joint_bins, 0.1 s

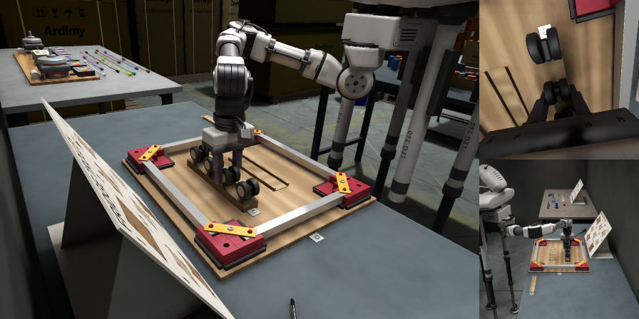R joints 36 105 -93 109 -77 83 146, 690 154 44, 0 -1 -100, 96 26 0, 38. Torso joints 549. Base. Camera 917 778 420, -34 -83 -45, -93 36 5

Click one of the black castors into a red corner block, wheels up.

128 128 128 128 128 128 128 0 128 128 128 128
